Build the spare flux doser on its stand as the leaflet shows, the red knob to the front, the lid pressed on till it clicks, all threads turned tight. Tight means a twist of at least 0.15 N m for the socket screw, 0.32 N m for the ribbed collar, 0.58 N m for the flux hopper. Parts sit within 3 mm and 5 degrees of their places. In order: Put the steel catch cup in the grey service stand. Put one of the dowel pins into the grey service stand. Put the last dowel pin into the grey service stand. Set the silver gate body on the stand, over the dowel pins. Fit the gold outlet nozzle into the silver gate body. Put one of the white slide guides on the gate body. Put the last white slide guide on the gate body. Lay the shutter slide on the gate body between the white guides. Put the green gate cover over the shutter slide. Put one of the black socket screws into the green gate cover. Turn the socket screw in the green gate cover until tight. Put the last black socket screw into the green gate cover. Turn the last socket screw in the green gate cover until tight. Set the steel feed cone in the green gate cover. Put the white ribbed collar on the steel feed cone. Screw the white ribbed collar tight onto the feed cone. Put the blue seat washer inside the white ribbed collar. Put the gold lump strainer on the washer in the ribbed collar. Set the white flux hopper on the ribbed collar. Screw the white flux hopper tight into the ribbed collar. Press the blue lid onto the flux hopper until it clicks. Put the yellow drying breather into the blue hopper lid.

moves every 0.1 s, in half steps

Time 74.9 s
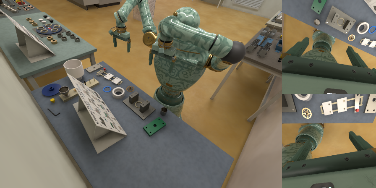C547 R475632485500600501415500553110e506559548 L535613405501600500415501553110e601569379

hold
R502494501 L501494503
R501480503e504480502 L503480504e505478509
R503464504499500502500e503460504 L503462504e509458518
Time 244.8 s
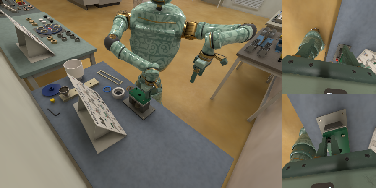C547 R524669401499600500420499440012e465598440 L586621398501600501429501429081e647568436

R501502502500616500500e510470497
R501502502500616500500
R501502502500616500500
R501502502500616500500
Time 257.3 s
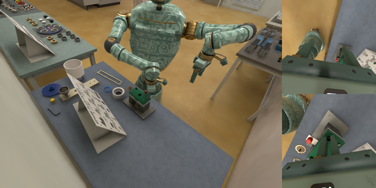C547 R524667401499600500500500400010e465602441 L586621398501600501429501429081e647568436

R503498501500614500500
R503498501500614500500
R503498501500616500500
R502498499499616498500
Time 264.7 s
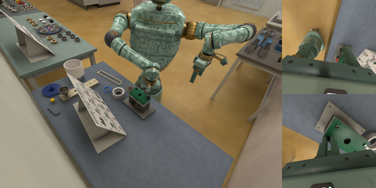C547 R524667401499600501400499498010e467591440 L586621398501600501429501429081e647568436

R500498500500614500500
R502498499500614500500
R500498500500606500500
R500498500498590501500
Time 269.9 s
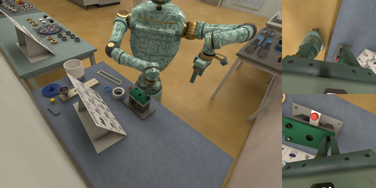C547 R524667401500600500595500470010e465610443 L586621398501600501429501429081e647568436

R501498502500618500500
R501498502500618500500
R501498502500616500500e500470494
R501498502500616500500
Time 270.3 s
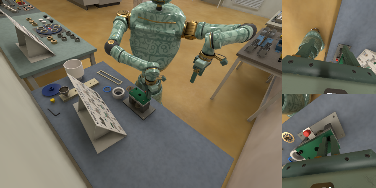C547 R524667401500600500541500409010e465605442 L586621398501600501429501429081e647568436

R501498502500614500500
R501498502500616500500
R501498502502616499500
R501498502502616499500
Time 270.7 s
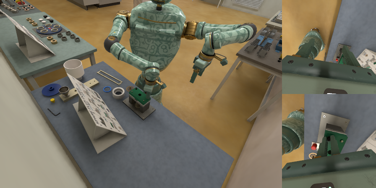C547 R524668401500600500461500408010e465600441 L586621398501600501429501429081e647568436

R501498502500616500500
R501498502500614500500
R501498502500614500500
R501498502500616500500
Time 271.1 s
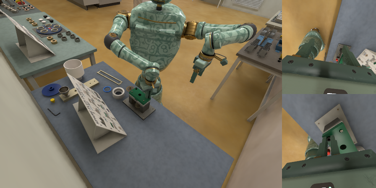C547 R524668401500600500406500467010e466595440 L586621398501600501429501429081e647568436

R500498500500616500500e510468497
R500498500500614500500
R501498502500614500500
R501498502500612500500
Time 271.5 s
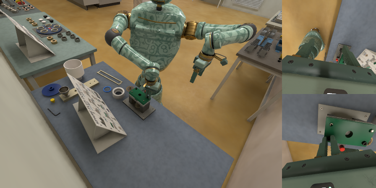C547 R524668401499600500412499548010e468589440 L586621398501600501429501429081e647568436

R501498502500604500500
R500498500500590500500
R500498500500554500500
hold
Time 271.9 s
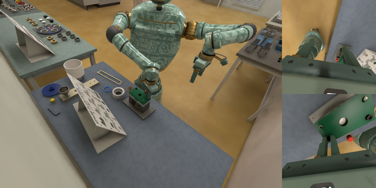C547 R524668401499600500456499590010e470585440 L586621398501600501429501429081e647568436

R500498500500504500500
hold
hold
R500498500500500500513
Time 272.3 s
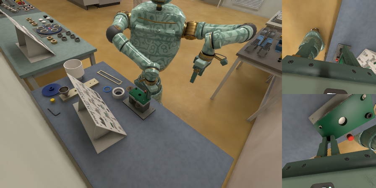C547 R524668401499600500457499590010e470585440 L586621398501600501429501429081e647568436

hold
hold
R501498502
R501498502500492500500
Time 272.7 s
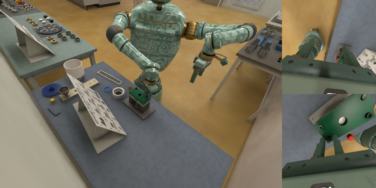C547 R524667401499600500457499590023e470584440 L586621398501600501429501429081e647568436

R501500502500460500500
R501500502500424500500
R499500503500400500500e491522499
R500500500500390500500
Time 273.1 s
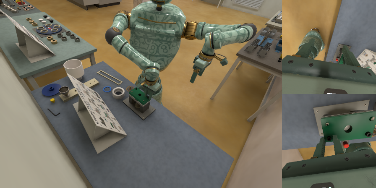C547 R524668401499600500416499554023e468588440 L586621398501600501429501429081e647568436

R500500500500386500500
R500498500500384500500
R499498503500384500500
R501500502500384500500
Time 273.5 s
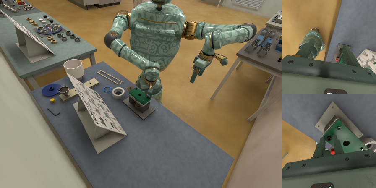C547 R524667401500600500403500474023e466594440 L586621398501600501429501429081e647568436

R501500502500384500500
R500500500500384500500
R498500501500386500500e497520503
R499500503500386500500
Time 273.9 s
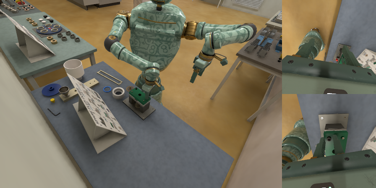C547 R524668401500600501445501416023e465599441 L586621398501600501429501429081e647568436

R501498502500386500500
R501500502500386500500
R500500500499386498500
R500500500499384498500
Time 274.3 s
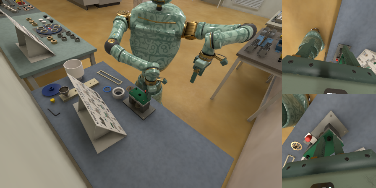C547 R524667401500600501535501406023e465604442 L586621398501600501429501429081e647568436

R500498500498384501500
R500498500498386501500
R501500502500384500500
R501500502500386500500
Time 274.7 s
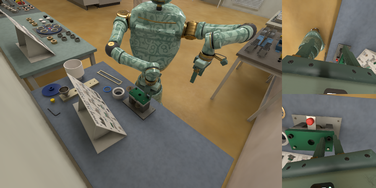C547 R524667401500600501593501463023e465609443 L586621398501600501429501429081e647568436

R501500502500386500500
R501498502499386498500
R500500500499384498500
R500500500498386501500
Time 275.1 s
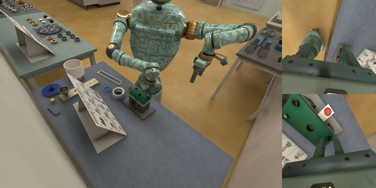C547 R524667401500600501590500543023e466613444 L586621398501600501429501429081e647568436

R501500502498394501500
R501498502500410500476
R498500501500446500500
hold
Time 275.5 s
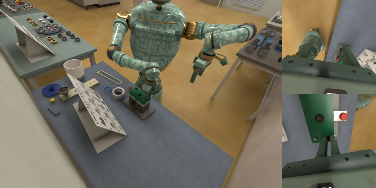C547 R524667401500600500557500582011e467616444 L586621398501600501429501429081e647568436

hold
R501500502500506500500
R501500502500540500500
R501500502500576500500
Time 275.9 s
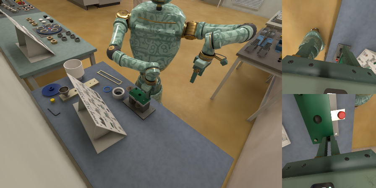C547 R524667401500600500571500571010e466616444 L586621398501600501429501429081e647568436

R501500502500602500500
R501500502500610500500
R501500502500616500500
R501500502500616500500
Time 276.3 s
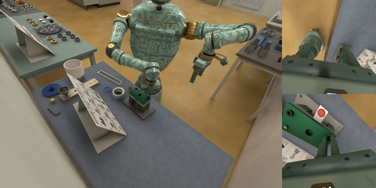C547 R524667401500600500600500499010e465612443 L586621398501600501429501429081e647568436

R501500502500614500500
R501500502500614500500
R501500502500614500500
R501500502500616500500e498472494
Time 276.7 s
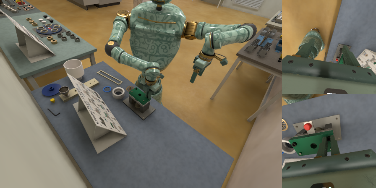C547 R524667401499600500567500426010e465608442 L586621398501600501429501429081e647568436

R501500502500614500500
R501500502502616499500
R501500502502616499500
R501500502500614500500
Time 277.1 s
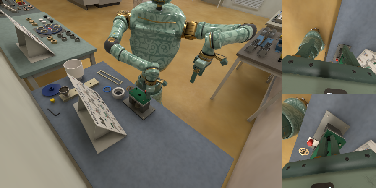C547 R524668401500600500490500401010e465603441 L586621398501600501429501429081e647568436

R501500502500614500500
R501500502500614500500
R501500502500616500500
R501500502500616500500
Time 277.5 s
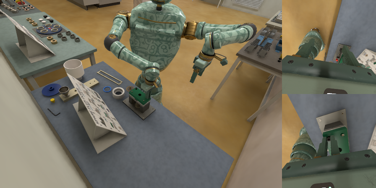C547 R524668401500600500420500440010e465598441 L586621398501600501429501429081e647568436

R501500502500616500500
R501500502500614500500
R501500502500614500500e510468497
R501500502500614500500
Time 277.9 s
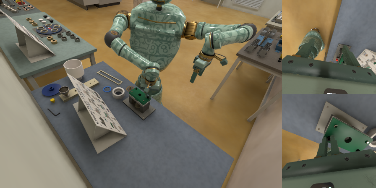C547 R524668401499600500400499508010e467592440 L586621398501600501429501429081e647568436

R501500502500614500500
R501500502500614500500
R501500502499606498500
R500500500499588498500
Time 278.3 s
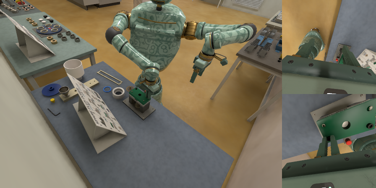C547 R524668401500600500443500582010e469586440 L586621398501600501429501429081e647568436

R500500500500552500500
R500500500500520500500
hold
hold
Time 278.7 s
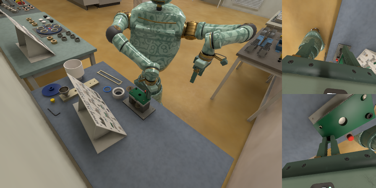C547 R524668401500600500457500590010e469585440 L586621398501600501429501429081e647568436

R501500502500500500513
hold
hold
R500498500
R500498500500494500500
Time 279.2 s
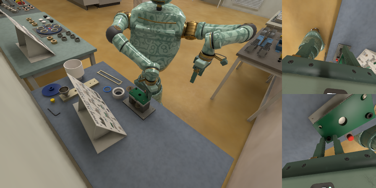C547 R524668401500600500457500590023e469585440 L586621398501600501429501429081e647568436

R500498500500466500500
R500498500500432500500
R500500500500410500500
R500500500500400500500e494522500
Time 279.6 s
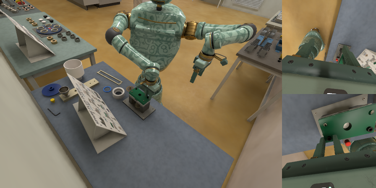C547 R524668401500600500424500565023e468588440 L586621398501600501429501429081e647568436

R499500503500396500500
R499498503500396500500
R501500502500396500500
R500500500500396500500
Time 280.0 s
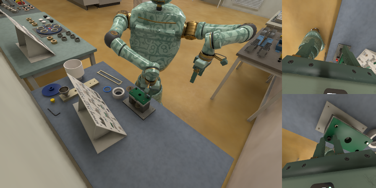C547 R524668401500600501400500506023e466593440 L586621398501600501429501429081e647568436

R500500500500396500500
R498500501500398500500
R501500502500406500500
R500498500498422501476
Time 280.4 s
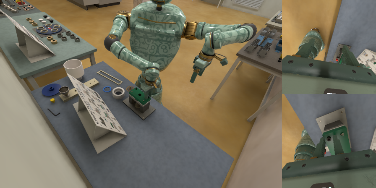C547 R524668401500600501428500431023e465599441 L586621398501600501429501429081e647568436

R501500502498454501500
R501500502500482500500
hold
R501500502500506500500
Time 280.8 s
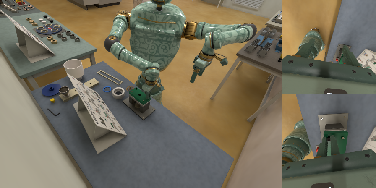C547 R524668401500600500444500417010e465600441 L586621398501600501429501429081e647568436

R501500502500540500500
R501500502500574500500
R501500502500590500500e505474496
R501500502500584500500
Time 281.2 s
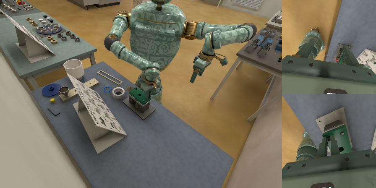C547 R524668401499600500415500447011e466597440 L586621398501600501429501429081e647568436

R501500502500556500500
hold
hold
hold
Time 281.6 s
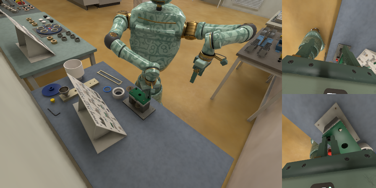C547 R524668401499600500405499469012e466595440 L586621398501600501429501429081e647568436

R501498502499500498512
hold
hold
hold
R498488501
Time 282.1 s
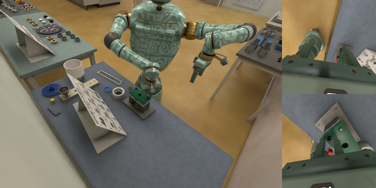C547 R524668401500600500405500470024e465595440 L586621398501600501429501429081e647568436

R496466501
R482448514
R456446533
R428456551503498501500
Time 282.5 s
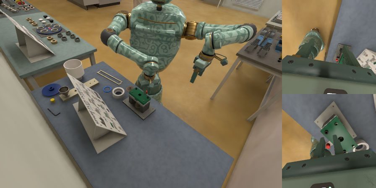C547 R520659404500600499405500470024e459589441 L586621398500600501429501429081e647568436

R407464564503496501500
R399470571502496499540
R396474574502496499540
R396480574503494501540
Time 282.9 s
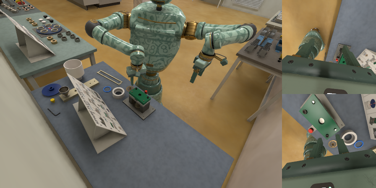C547 R503653415501600500405500467038e437582451 L586621398500600501429501429081e647568436

R393482572501494502532
R392482569503494501500
R388482564503496501500
R384484557503494501500
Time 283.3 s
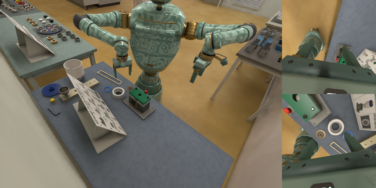C547 R481649429501600500407500464086e417580468 L586621398500600501429501429081e647568436

R383484546503494501500
R377482536503494501500
R376480526501494502500
R374482513501494502500
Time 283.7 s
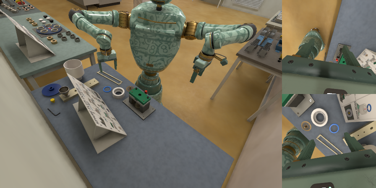C547 R453645438501600500408501460086e403582491 L586621398500600501429501429081e647568436

R373482503501494502500
R371482491501494502500
R372482482501494502500
R373484472
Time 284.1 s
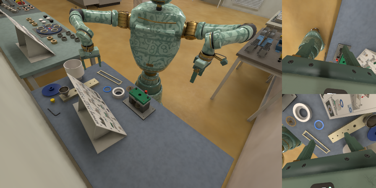C547 R428641437501600500410501456086e400585504 L586621398501600501429501429081e647568436

R375486465501496502500
R378494462501494502500
R378506462501494504500
R382526460499494504500
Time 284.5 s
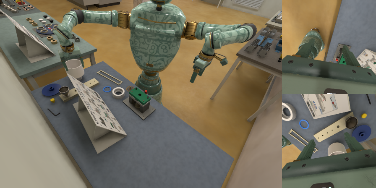C547 R406640430501600501412502453086e400585501 L586621398501600501429501429081e647568436

R389548462499496503500e511514456
R403572468499496503500
R421592475499496503500
R446606484499496503500
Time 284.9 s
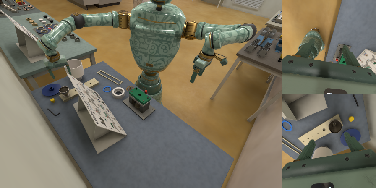C547 R383654422501600501413502450086e403590491 L586621398501600501429501429081e647568436

R465610490499496503500
R482592495
R491566499499498503500
R496540501
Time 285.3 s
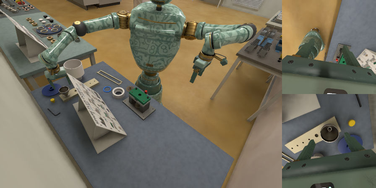C547 R378671421501600501414502449086e406599485 L586621398501600501429501429081e647568436

hold
hold
R499500503
hold
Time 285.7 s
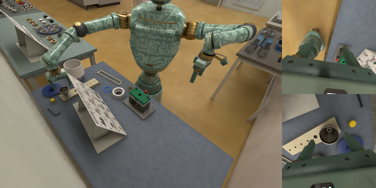C547 R378675421500600501415501448086e406600484 L586621398501600501429501429081e647568436

R500512500
R500532500
R500544500
R499540503499500503500
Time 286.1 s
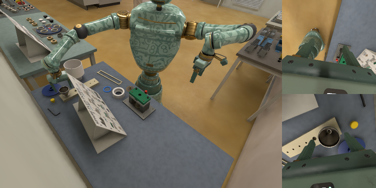C547 R378680421501600501415501448086e407603483 L586621398501600501429501429081e647568436

R500524500
R501510502
hold
hold
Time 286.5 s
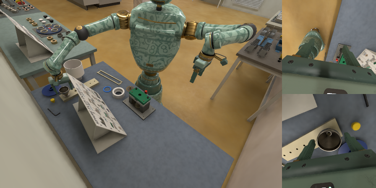C547 R378684421500600501415500448086e408605483 L586621398501600501429501429081e647568436

hold
R500498500500500500460
R500498500500500500460
R500498500500500500460
R501498502500500500490
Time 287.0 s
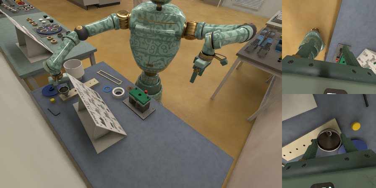C547 R378684421500600501415500448065e408605483 L586621398501600501429501429081e647568436

R501498502500500500490
R501498502500500500490
hold
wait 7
R502468499e495478504
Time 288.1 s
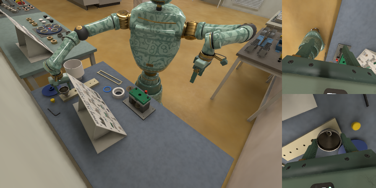C547 R378683421500600501415500448065e408605483 L586621398501600501429501429081e647568436

R505438503
R527412512
R554406524
R583416536499498498500
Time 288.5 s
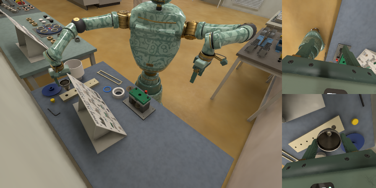C547 R385666424499600500415499448065e403596491 L586621398501600501429501429081e647568436

R603438544
R615458551501498497500
R620468552
R622478551501498497500
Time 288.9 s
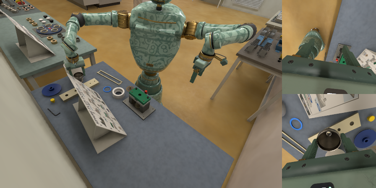C547 R405659433499600500415499447065e399591504 L586621398501600501429501429081e647568436

R625482548501496497500
R627484541e500488500
R631482533e505484475
R632482518502498499500
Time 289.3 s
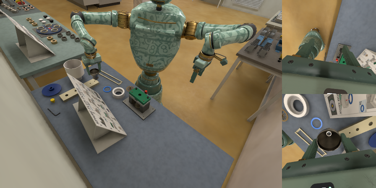C547 R434655442499600500416499446065e399589505 L586621398501600501429501429081e647568436

R634484505
R631482489501496497500
R629482477
R627482463
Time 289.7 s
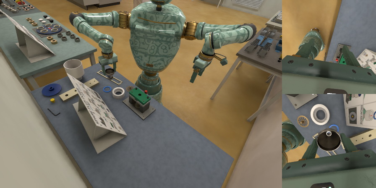C547 R460652439499600501417500444065e404586487 L586621398501600501429501429081e647568436

R625484451500498500500
R619484438
R614484431499498498500
R613484426
